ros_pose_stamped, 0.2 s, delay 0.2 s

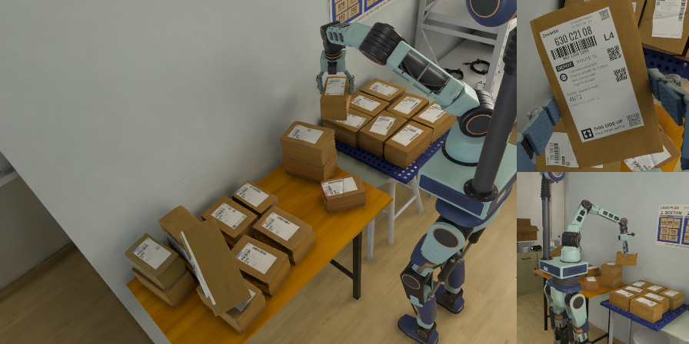R 599 -45 1077, 9 -15 -99, -86 -51 0, 105. Base. Camera -333 1048 2027, 60 -41 -68, -67 -72 -16
pose: {position: {x: 0.5985, y: -0.0446, z: 1.0775}, orientation: {x: 0.866, y: -0.493, z: 0.076, w: 0.041}}
gripper: {position: 0.1055}
base: {forward: 0.0000, left: 0.0000, turn_left: 0.000}

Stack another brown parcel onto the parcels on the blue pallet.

pose: {position: {x: 0.6377, y: -0.1388, z: 1.0778}, orientation: {x: 0.786, y: -0.612, z: 0.073, w: 0.053}}
gripper: {position: 0.1002}
base: {forward: 0.0000, left: 0.0002, turn_left: 0.000}
